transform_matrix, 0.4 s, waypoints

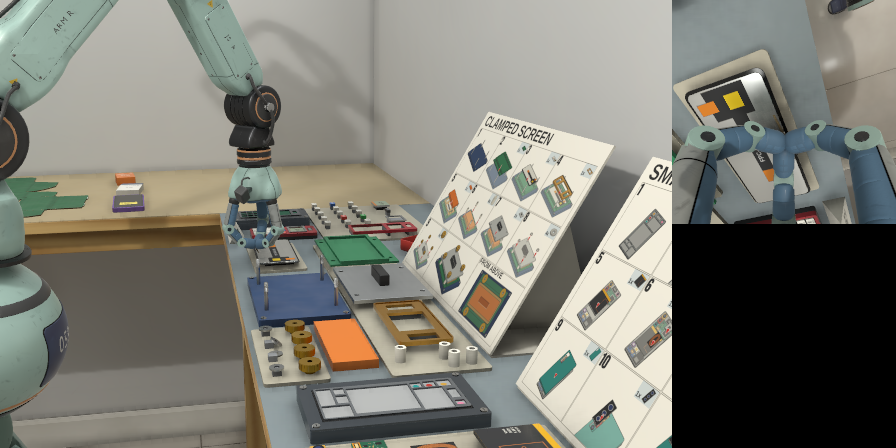R 376 217 27, 0 0 -100, -65 76 0, 0, tips 0 -7 132, 7 4 132, -7 4 132. Base. Camera 250 -1191 410, 18 95 -24, 98 -19 -1
matrix: -0.757 -0.653 0.002 0.376 -0.653 0.757 0.000 0.217 -0.001 -0.001 -1.000 0.027; gripper: 0.000; thumb: 0.000 -0.007 0.132; index: 0.007 0.004 0.132; middle: -0.007 0.004 0.132
base: 0.000 0.000 0.000

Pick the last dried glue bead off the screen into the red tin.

matrix: -0.765 -0.639 0.087 0.516 -0.639 0.769 0.028 0.225 -0.085 -0.034 -0.996 0.042; thumb: 0.000 -0.004 0.130; index: 0.003 0.002 0.130; middle: -0.003 0.001 0.129
